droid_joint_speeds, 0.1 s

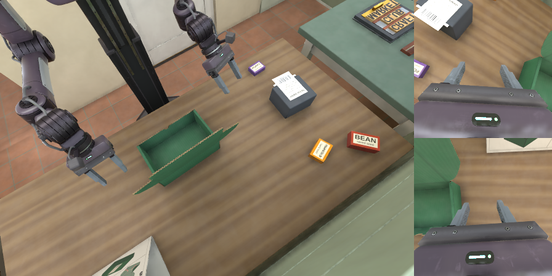R joints -12 5 7 110 -29 -70 23, 469 -243 141, 43 2 -90, 5 -100 0, 60. L joints -34 20 -16 119 27 -46 26, 392 253 124, 62 17 -77, 39 -91 12, 77. Torso joints 901. Base. Camera 786 -39 732, -39 15 -91, 54 84 -9

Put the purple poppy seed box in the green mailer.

[0.01, 0.00, -0.01, -0.02, 0.01, 0.00, 0.00, 0.46, -0.15, -0.24, 0.59, 0.10, 0.02, -0.54, 0.43, 0.30, 0.004, 0.000, 0.000, 0.00]
